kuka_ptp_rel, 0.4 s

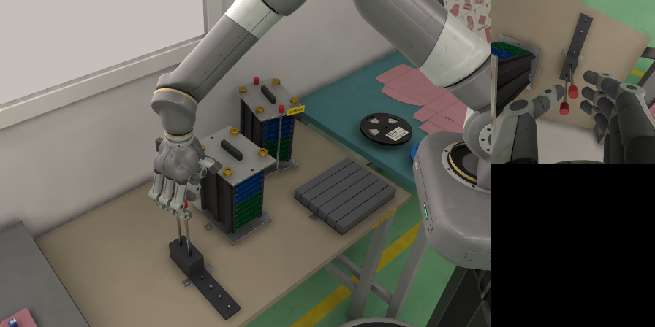R joints 18 50 17 93 -29 46 -71, 652 -49 1027, 1 4 -100, 42 91 4, 30, tips 0 -28 176, 30 26 178, 0 25 178, -30 26 178. Torso joints 973. Base. Camera 419 706 1826, 9 -75 -66, -99 -13 1

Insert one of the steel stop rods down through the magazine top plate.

PTP_REL {A1 -0.06, A2 0.25, A3 -0.06, A4 -0.15, A5 -0.02, A6 -0.11, A7 0.06}
GRIP(17.2)
SET_thumb({thumb_x 0.0, thumb_y 5.3, thumb_z 0.1})
SET_index({index_x 0.0, index_y -5.6, index_z 0.1})
SET_middle({middle_x 0.0, middle_y -4.5, middle_z 0.0})
SET_ring({ring_x 0.0, ring_y -4.0, ring_z 0.0})
